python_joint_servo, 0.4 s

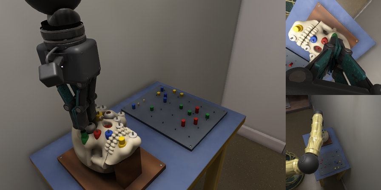R joints 129 11 70 106 -54 -71 136, 571 169 169, 0 1 -100, 81 59 0, 0. Torso joints 460. Camera 240 244 414, 71 -46 -54, -57 -82 -5
arm.servo_j([2.244, 0.191, 1.228, 1.850, -0.951, -1.246, 2.381])
arm.gripper.move(0.000)
torso.move(0.460)

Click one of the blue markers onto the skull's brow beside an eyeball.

arm.servo_j([2.291, 0.211, 1.218, 1.819, -0.964, -1.336, 2.337])
